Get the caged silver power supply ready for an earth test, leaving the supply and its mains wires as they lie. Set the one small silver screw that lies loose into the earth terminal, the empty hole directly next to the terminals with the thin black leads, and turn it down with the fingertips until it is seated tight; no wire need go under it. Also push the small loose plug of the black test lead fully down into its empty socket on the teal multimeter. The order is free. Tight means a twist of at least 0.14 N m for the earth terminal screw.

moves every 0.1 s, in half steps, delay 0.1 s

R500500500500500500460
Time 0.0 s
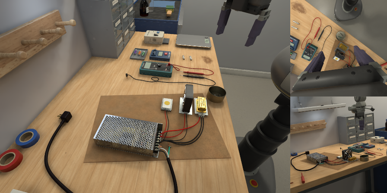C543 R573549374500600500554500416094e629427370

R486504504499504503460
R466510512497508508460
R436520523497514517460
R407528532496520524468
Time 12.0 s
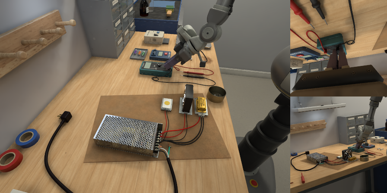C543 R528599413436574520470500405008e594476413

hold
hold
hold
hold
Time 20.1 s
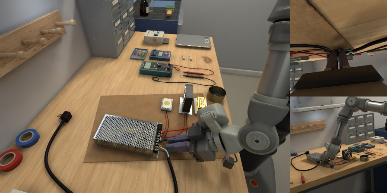C543 R521608315425562524470500405011e583500342

hold
hold
hold
hold
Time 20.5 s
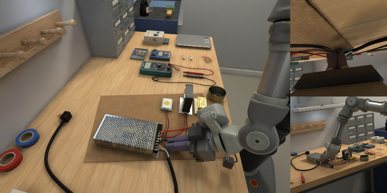C543 R521608315425562524470500405006e583500342

R500500500500500500497
R500500500500500500505
hold
hold
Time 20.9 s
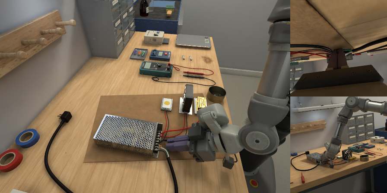C543 R521608315425561524470500405006e583500341

hold
hold
Re514488469
R501502502e534476431
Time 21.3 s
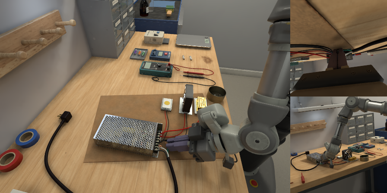C543 R521608315425561524470500405006e583500341

Re551472401
Re560478393
Re565488393
Re569500393
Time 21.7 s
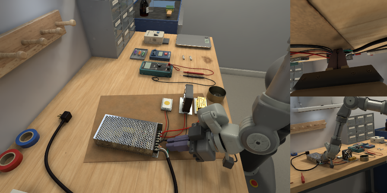C543 R521608315424561523471500404006e590496328

Re573510396
Re576522398
Re579532404
Re580546407
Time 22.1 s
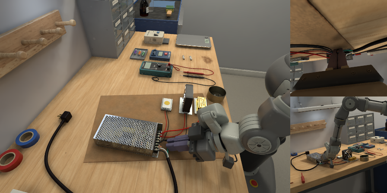C543 R521608315425562523471500404006e602496310

R500500500e581558414
Re579562424
Re572566436
Re560562450
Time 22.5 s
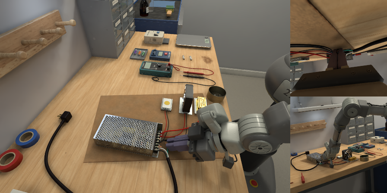C543 R521608315425562523470500405006e616504296

Re549556462
Re540542473
Re525536482
Re518528487
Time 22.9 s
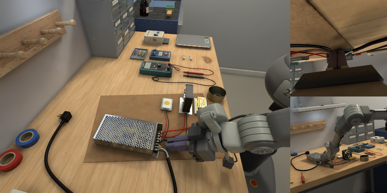C543 R521608315425562523470500405006e625513289

Re515520491
hold
R504498500e513506494
R506498499
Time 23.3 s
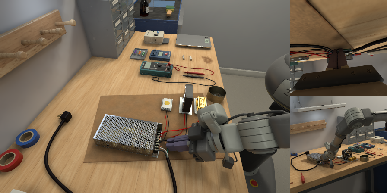C543 R521608315425561524470500405006e628517287

R512498497
R514496496
R515496495
R514488496499500498500
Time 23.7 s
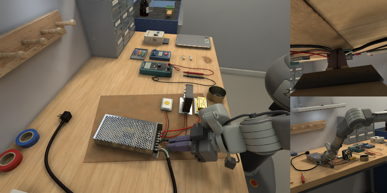C543 R522608314425562524470500405006e630517286

R510474498498500490500
R506458499494500478500
R496452502489498461500
R486454502482496447500
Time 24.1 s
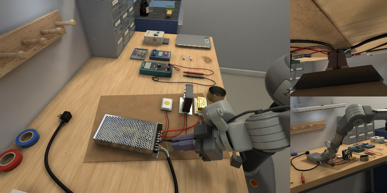C543 R525604314428565523470501405006e629510287

R473460504479494437500
R467466504479492435500e368402663
R461478507480492434500
R457490507481490436500
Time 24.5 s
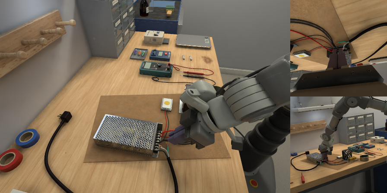C543 R521598314453587514473501404006e610487308

R453502509480492439500
R453510509482494447500
R459514510485496458500
R467514509492498473500
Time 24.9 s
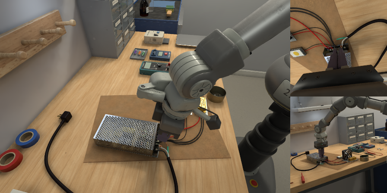C543 R514597315487599504478501403006e591493328

R478512506
R488506503497500495500
R492502502
R495500503
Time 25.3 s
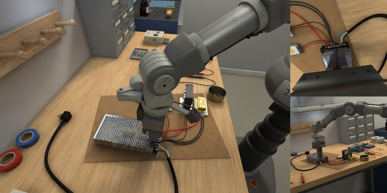C543 R509599316500600501479500402006e584505334

hold
R496500502
R496500502
hold
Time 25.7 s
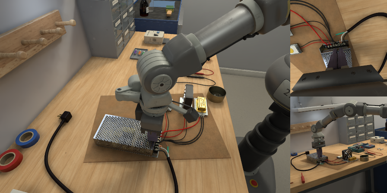C543 R508599317500600500479500402006e584507335

hold
hold
R502498499
R505498497500494500500
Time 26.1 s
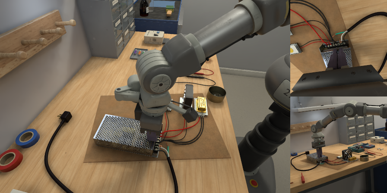C543 R508599317500600500479500402006e584507335

R507494497500478500500
R508492494500458500500
R506490495500438500500
R506490493500424500500
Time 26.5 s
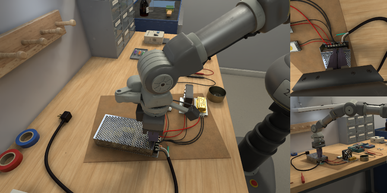C543 R509599316500600500490500401006e584506335

R506494493500416500500
R506496493500414500500
R506498495498414501500
R505498496498414501500
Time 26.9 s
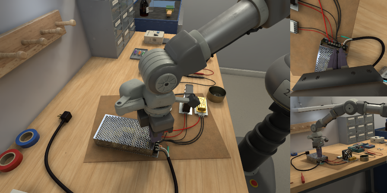C543 R510598315500600500537500407006e584504336

R505498496498414501500
R505498496500414500500
R505498497500414500500
R505498497500414500500
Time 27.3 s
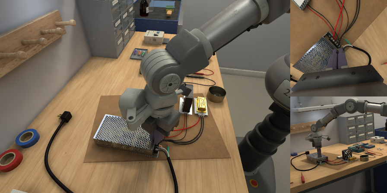C543 R511597314500600500578500438006e583502338

R505500497500414500500
R507500497500416500500
R506500499499416498500
R506498499499414498500
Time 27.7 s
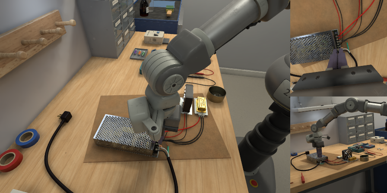C543 R512598314499600500599501485006e583501341

R506498499499414498500
R507500501500414500500
R507500501500414500500
R506500504500414500500
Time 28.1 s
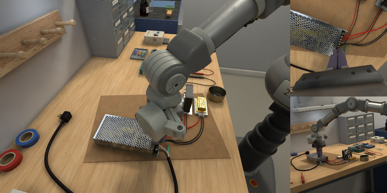C543 R513598314500600500593500537006e582501343

R506500504500414500500
R506500504500416500500
R505502502500418500500
R505506502499424498500
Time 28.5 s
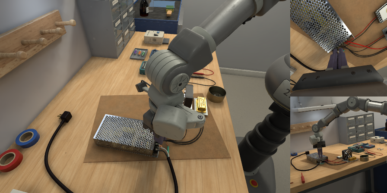C543 R514598314500600500562500578006e581500347

R505512502499436498500
R505514502500454500500
R503510501500474500500
hold
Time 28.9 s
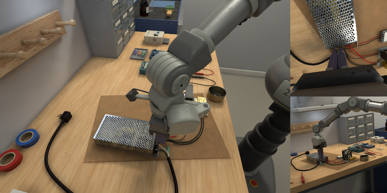C543 R514599315500600500526500596006e581501349

hold
hold
hold
hold
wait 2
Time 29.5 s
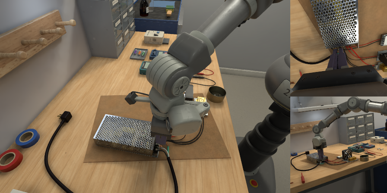C543 R514600314500600500522500598006e580501349

hold
R500500500
R500510500501500502500
R498518501
R498524501
R496522502
R498514501
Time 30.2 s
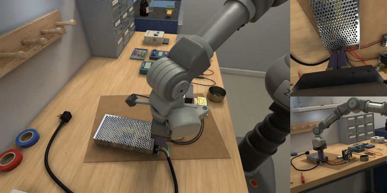C543 R514603314500600500522500598006e580503349

hold
hold
R500500500
hold
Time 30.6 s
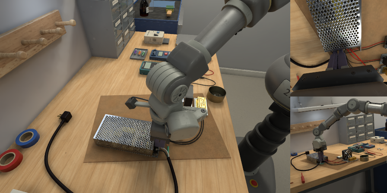C543 R514605315499600500522500598006e580505349

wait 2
R500500500
R500502500
hold
R502502499
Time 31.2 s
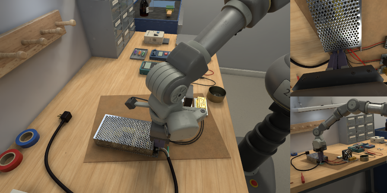C543 R514605314499600500522500598006e580505349

R502502499
hold
R500506500
hold
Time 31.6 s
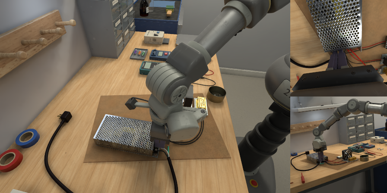C543 R514605314500600500522500598006e580505349

hold
hold
hold
hold
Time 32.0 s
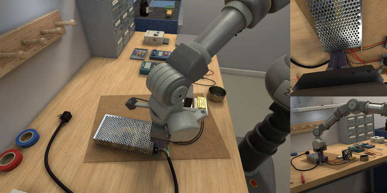C543 R514605314499600500522500598006e580505348

hold
hold
R500500500
hold
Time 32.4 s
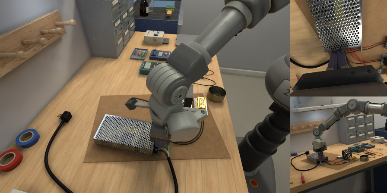C543 R514605314499600500522500598006e580505348

hold
hold
R500500500500500500510
R500500500500500500505
